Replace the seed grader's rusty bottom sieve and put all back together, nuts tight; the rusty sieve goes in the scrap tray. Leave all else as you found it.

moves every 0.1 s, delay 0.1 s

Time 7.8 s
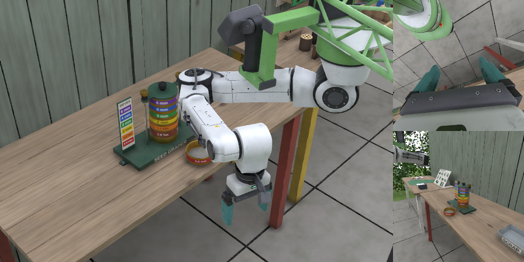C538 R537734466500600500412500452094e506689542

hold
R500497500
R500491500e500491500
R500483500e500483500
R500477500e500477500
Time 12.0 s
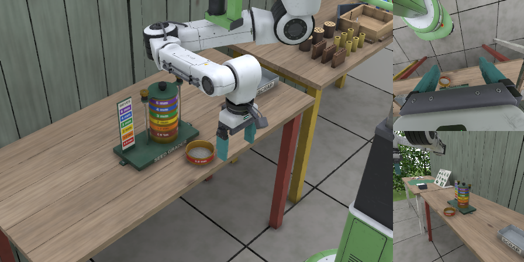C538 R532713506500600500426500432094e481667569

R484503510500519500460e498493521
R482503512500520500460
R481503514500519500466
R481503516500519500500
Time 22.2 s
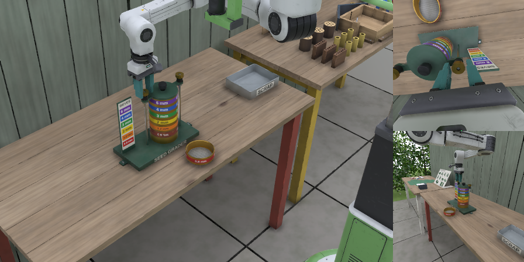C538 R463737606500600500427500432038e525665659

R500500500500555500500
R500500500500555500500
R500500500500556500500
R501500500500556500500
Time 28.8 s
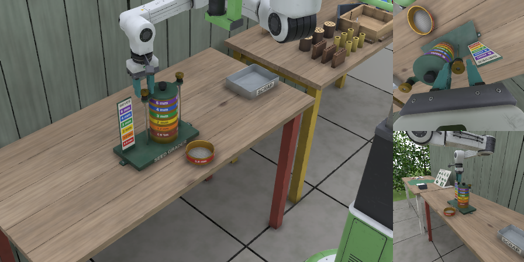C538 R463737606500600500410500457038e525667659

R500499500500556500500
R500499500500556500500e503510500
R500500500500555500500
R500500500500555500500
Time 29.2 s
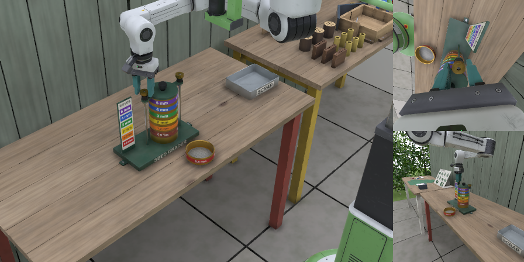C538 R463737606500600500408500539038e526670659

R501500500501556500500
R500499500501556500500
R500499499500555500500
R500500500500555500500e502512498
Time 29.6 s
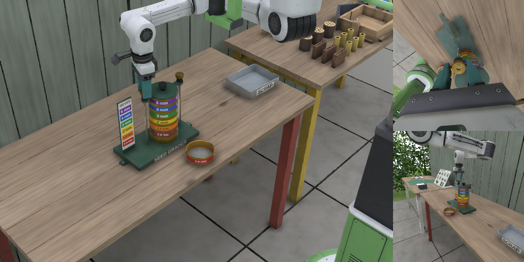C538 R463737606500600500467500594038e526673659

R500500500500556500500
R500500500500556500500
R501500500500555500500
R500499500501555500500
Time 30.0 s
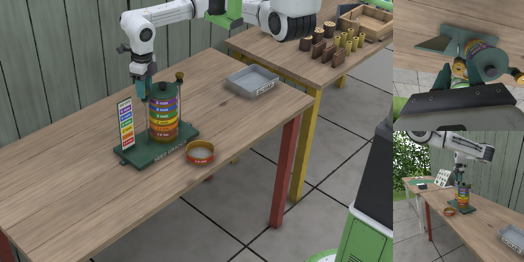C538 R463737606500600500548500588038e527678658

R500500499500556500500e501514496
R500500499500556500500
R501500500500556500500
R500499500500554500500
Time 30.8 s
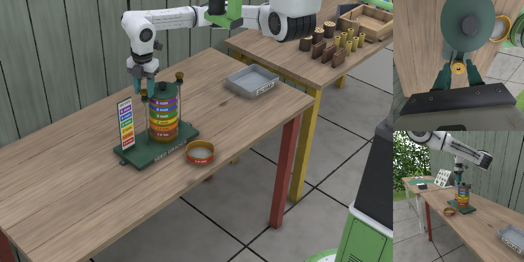C538 R463738606500600500591500459038e529688655

hold
hold
hold
hold
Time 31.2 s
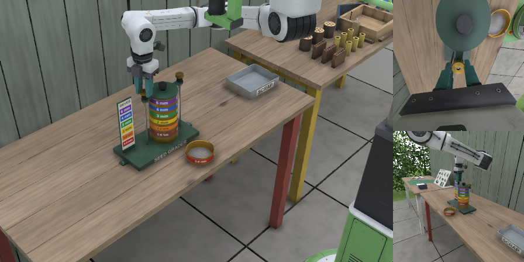C538 R463737606500600500588500453029e529688655

hold
R501500500500477500500e499497501
R501500500500453500500
R501500500500445500500
R500500500500445500500
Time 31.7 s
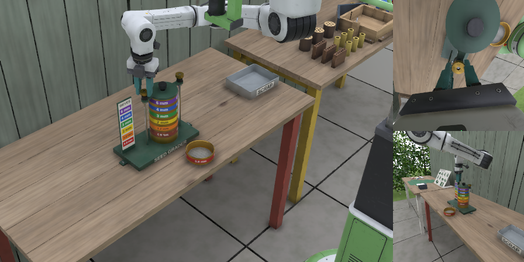C538 R463737606500600500599500486029e528686656

R500500500501444500500
R500500500501444500500
R500500500500444500500e498489502
R500500500500444500500
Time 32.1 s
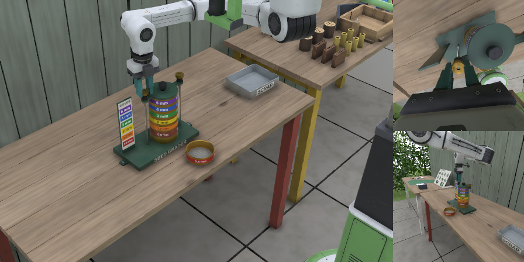C538 R463737606500600500577500564029e527680658

R500500500500444500500
R500500499500444500500
R500500499500444500500e499494501
R500500499500444500500
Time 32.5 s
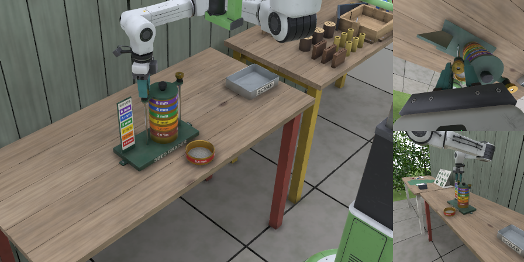C538 R463737606500600500504500600029e527675658

R500500499500444500500
R500500499500444500500
R500500499500444500500
R500500499500444500500
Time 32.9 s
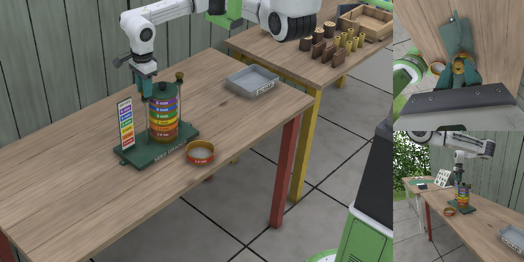C538 R463737606500600500429500570029e526671659

R500500499500444500500
R500500499500444500500e500496501
R500500499500444500500
R500500499500444500500
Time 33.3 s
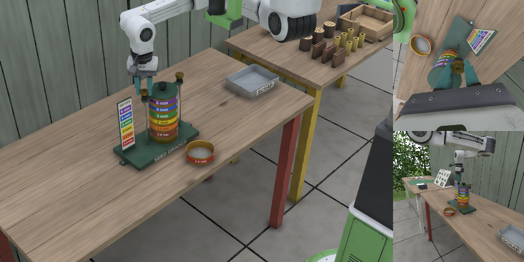C538 R463737606500600500400500494029e525668659

R500500499499444500500
R501500499499444500500
R501500499500444500500
R501500499500446500500e500499500
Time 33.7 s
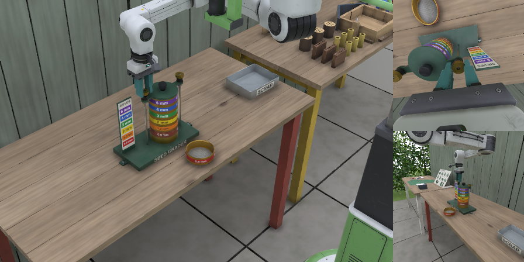C538 R463737606500600500438500421029e525665659

R501500499500456500500
R501500499500468500510
R501500499500483500509
hold
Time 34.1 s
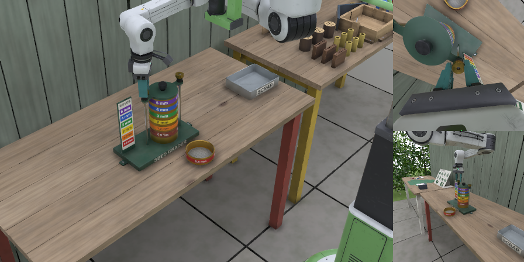C538 R463737606500600500499500400029e524664659

R501500499500499500500
hold
hold
R500499500500505500500
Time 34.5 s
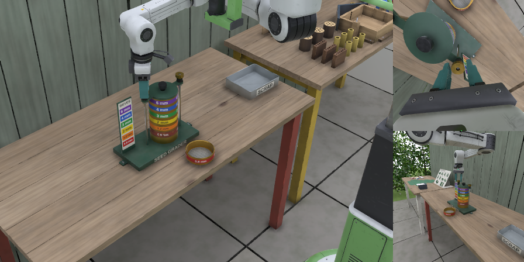C538 R463737606500600500505500400038e524664659

R500499500500524500500
R500499500500544500500
R500500500500553500500
R500500501500555500500
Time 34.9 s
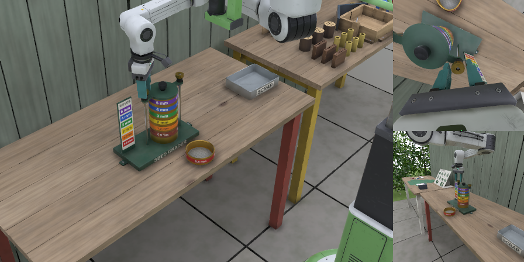C538 R463737606500600500471500404038e524664659

R500500501500556500500e503508501
R500499500500556500500
R500500499500556500500
R500499500500556500500
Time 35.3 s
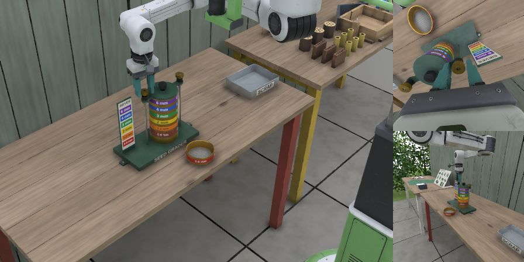C538 R463737606500600500410500457038e525667659

R500500500500555500500
R500500500500555500500e502508500
R501500500500556500500
R501499500500556500500
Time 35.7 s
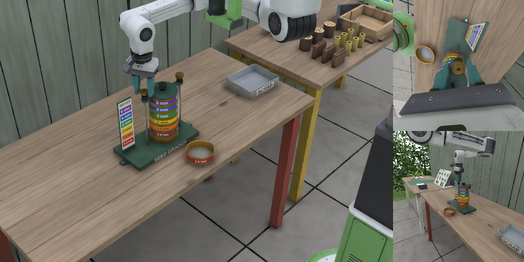C538 R463737606500600500408500538038e525669659

R500499500500555500500e502510499
R500500499501555500500
R500500500501556500500
R500500499500556500500
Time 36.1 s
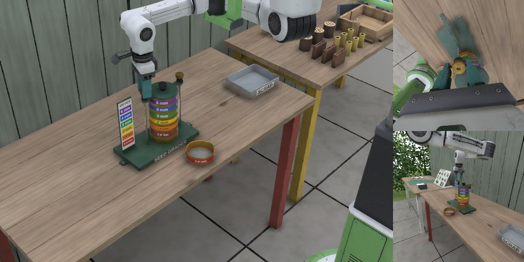C538 R463737606500600500466500594038e526673659

R500500500500556500500
R500500500500555500500e502512498
R501499500500555500500
R501500500500556500500
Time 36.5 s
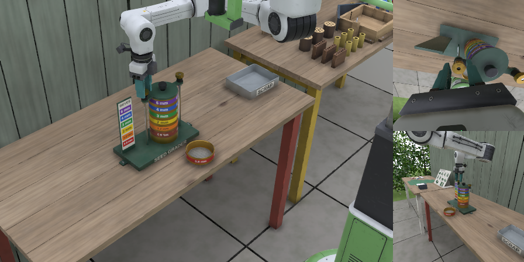C538 R463737606500600500547500588038e527677658

R500500500501556500500
R500500499500555500500e501514496
R500499499500555500500
R500500500500554500500
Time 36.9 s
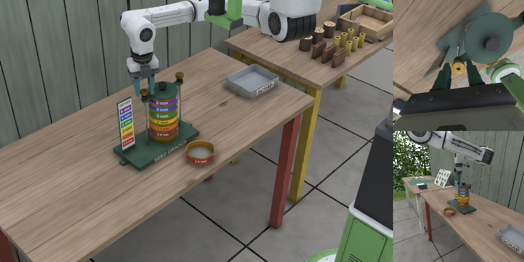C538 R463737606500600500597500524038e528682657

R500500500500544500500
R500500500500532500479
R500499500500518500500
R500500500500507500500
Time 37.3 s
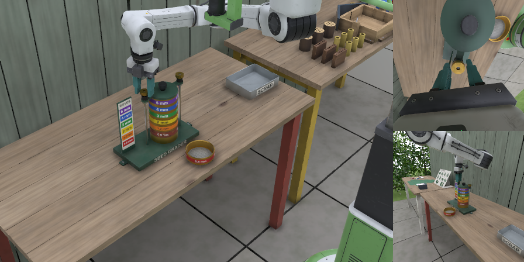C538 R463737606500600500591500459038e528687656

R501500500500502500500
hold
hold
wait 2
R501500500500476500500
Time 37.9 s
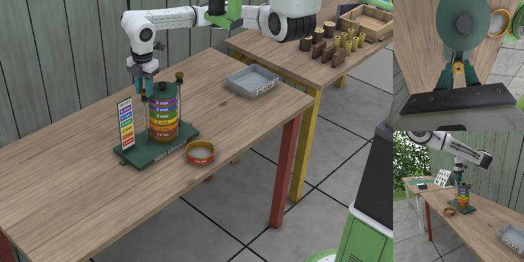C538 R463737606500600500588500453029e529687656

R501500500500453500500
R501500500500445500500e498488503
R500500500500444500500
R500500500501443500500
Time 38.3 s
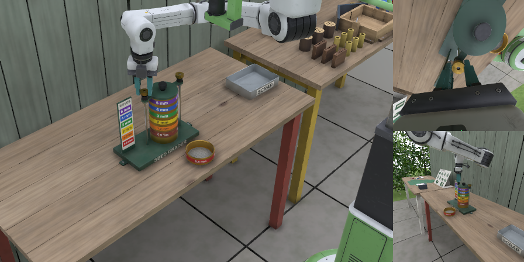C538 R463737606500600500600500505029e528683657

R500500500500444500500
R500500500500444500500
R500500500500444500500e498492501
R500500500500444500500
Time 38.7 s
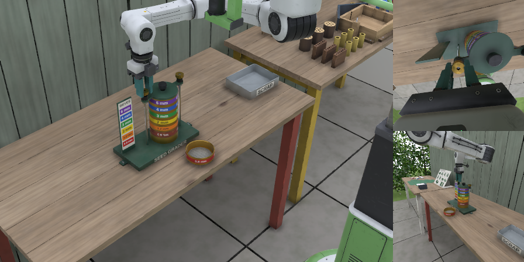C538 R463737606500600500562500578029e527678658

R500500500500444500500
R500500499500444500500
R500500499500444501500
R500500499500444500500
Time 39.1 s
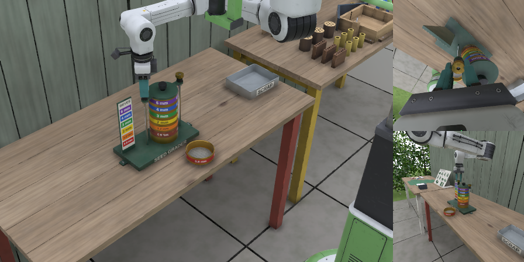C538 R463737606500600500483500599029e526673659

R500500499500444500500e498494500
R500500499500444500500
R500500499500444500500
R500500499499444500500
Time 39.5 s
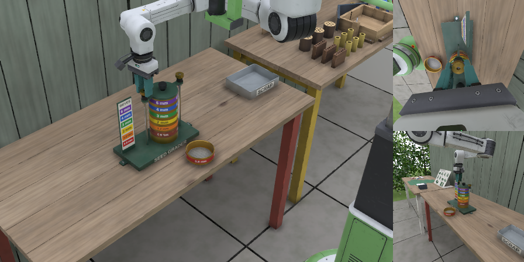C538 R463737606500600500416500554029e526670659

R500500499499444500500
R500500499500444500500
R500500499500444500500e499497500
R501500499499444500500
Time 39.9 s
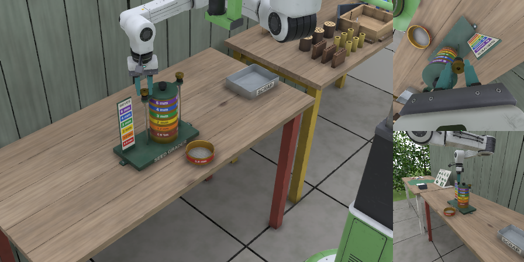C538 R463737606500600500404500473029e525666659

R501500499500444500500
R501500499500444500500
R501500499500446500500
R501500499500456500500
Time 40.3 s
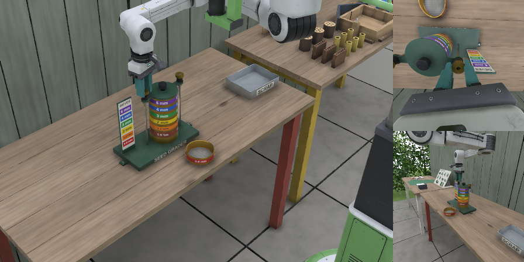C538 R462737606500600500456500410029e524664659

R501500499500468499510
R501500499500483499509
hold
R501500499500499500500
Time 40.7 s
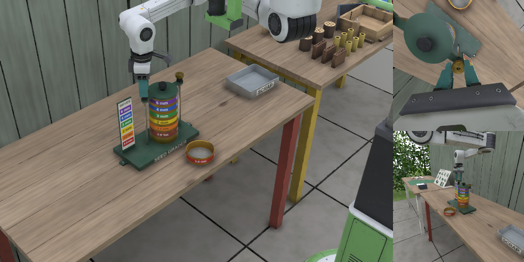C538 R462737606500600500504500400029e524662659

hold
hold
R500499500500505500500
R500499500500524500500e501506500
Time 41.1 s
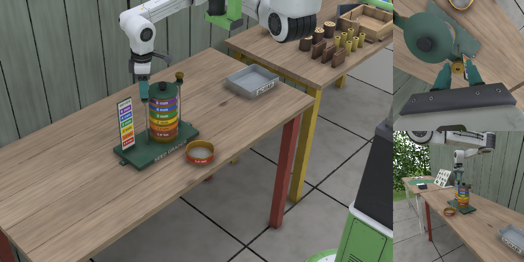C538 R463737606500600500505500400038e524662659

R500500500500544500500
R500500500500553500500
R500499500500555500500
R500499500500556500500
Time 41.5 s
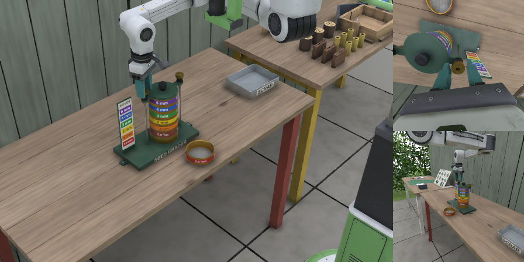C538 R463737606500600500452500412038e524665659

R501500501500556500500
R501500500500556500500e504510501
R500500500500555500500
R500500500500555500500
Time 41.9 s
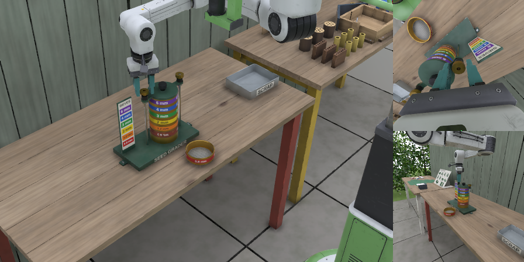C538 R463737606500600500403500477038e525667659

R500500500500556500500
R500499500500556500500
R500499500500556500500
R500500499501555500500e501509499
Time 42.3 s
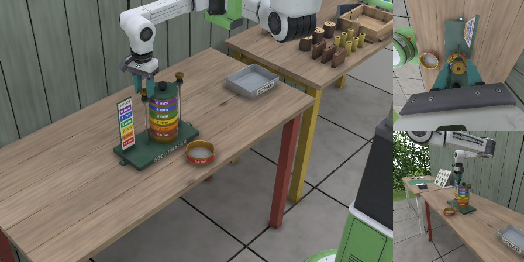C538 R463737606500600500418500557038e526670659

R501500499501555500500
R500500499500556500500
R500499500500556500500
R500500500500555500500
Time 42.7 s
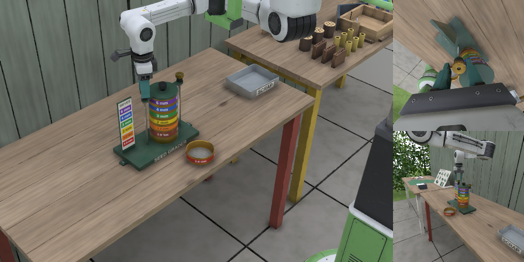C538 R463737606500600500487500599038e526673659

R500500500500555500500e502512498
R500500500500556500500
R501500500500556500500
R501499500501556500500
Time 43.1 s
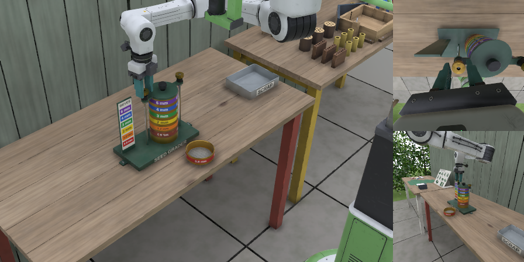C538 R463737606500600500565500576038e527678658

R500500500500555500500
R499499500500555500500e501514496
R500500500500554500500
R501500499500544500500
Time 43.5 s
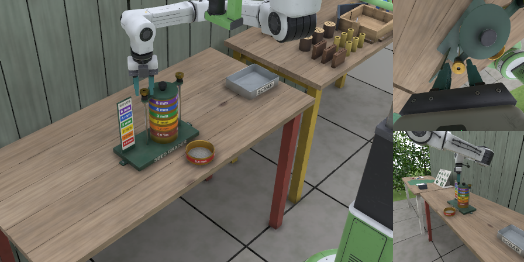C538 R463737606500600500600500503038e528683657

R501500499500532500479
R500499500500518500500
R500500500500507500500
R500500500
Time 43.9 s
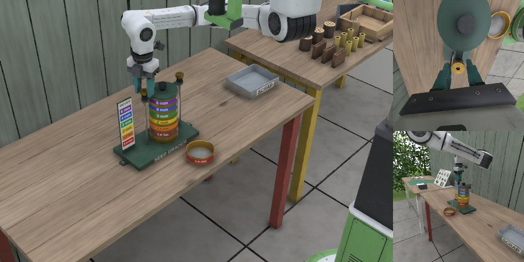C538 R463737606500600500589500455035e528686656

hold
hold
hold
hold
R501500500500477499500
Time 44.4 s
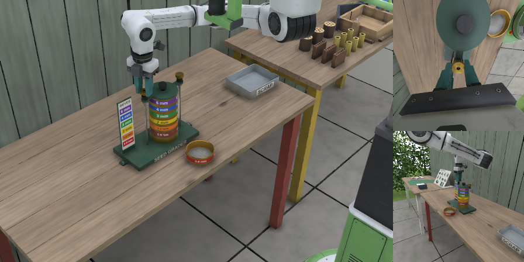C538 R463737606500600500589500454029e528687656

R501500500500454499500
R501500500500446500500
R501500500500445500500
R500500500500444500500e498490502
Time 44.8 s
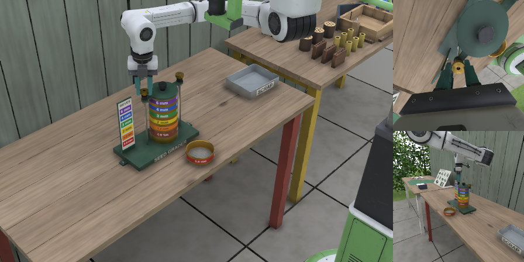C538 R463737606500600500599500516029e528682657

R500500500500444500500
R500500500500445500500
R500500500500445500500
R500500500500444500500
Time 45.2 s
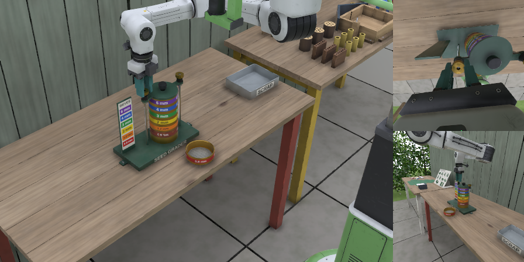C538 R463737606500600500555500584029e527677658

R500500500500444500500
R500500499500445500500e499494501
R500500499500445500500
R500500499500444501500
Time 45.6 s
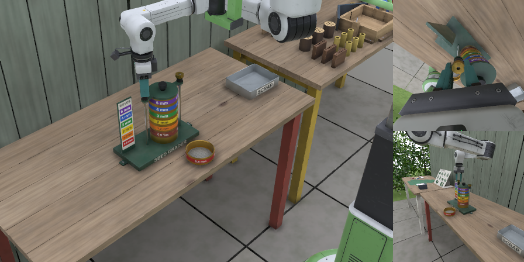C538 R463737606500600500475500597029e526673659

R500500499500444501500
R500500499500445500500
R500500499500445500500
R500500499500444500500e499496500
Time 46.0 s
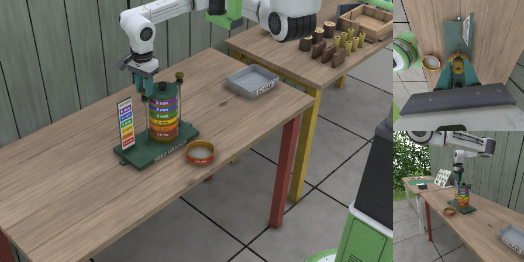C538 R463737606500600500412500547029e526669659

R500500499500444500500
R500500499500444500500
R500500499500444500500
R501500499500445500500
